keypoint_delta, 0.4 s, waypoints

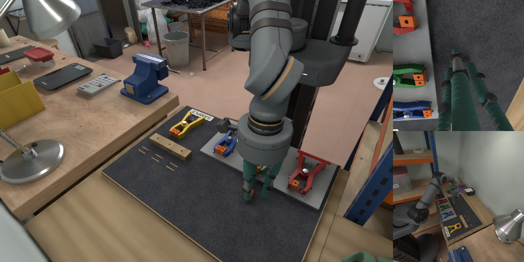R 108 481 339, 0 100 0, 12 0 -99, 32. Base. Camera 529, -4 65 76, 100 7 0

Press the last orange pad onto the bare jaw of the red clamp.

R499508501500500499500500499 B500500500
